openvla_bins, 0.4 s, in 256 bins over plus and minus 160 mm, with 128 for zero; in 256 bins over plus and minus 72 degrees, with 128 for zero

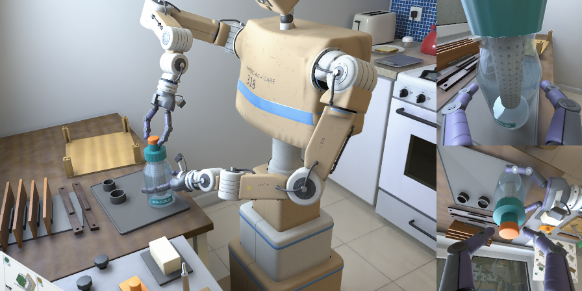R -198 -23 1258, -28 95 11, 71 28 -65, 51, tips 0 -34 146, 0 33 146. L -188 117 1322, -74 8 67, 60 -38 70, 112, tips 0 65 146, 0 -64 147. Base. Camera 773, -4 -89 -45

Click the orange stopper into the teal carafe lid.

132 92 116 128 128 128 139 128 121 128 128 135 128 163 124 96 128 128 128 235 128 128 128 128 128 128 128 128 128
